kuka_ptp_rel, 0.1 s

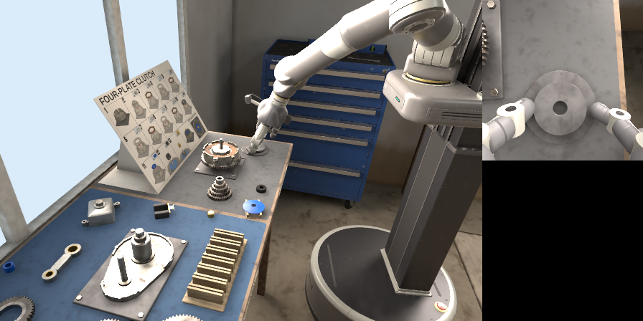R joints -60 68 -61 124 -63 -47 -132, 572 28 25, 33 -10 -94, -26 -97 1, 69, tips 0 -47 176, 30 108 170, 0 45 178, -30 106 171. Torso joints 819. Camera 548 1079 570, 6 -86 -51, -99 -10 4

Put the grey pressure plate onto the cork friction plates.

PTP_REL {A1 -0.62, A2 -1.08, A3 -0.98, A4 -0.15, A5 -2.39, A6 0.04, A7 1.81}
GRIP(53.6)
SET_index({index_x 0.0, index_y 1.9, index_z -0.8})
SET_ring({ring_x 0.0, ring_y -1.5, ring_z 0.8})
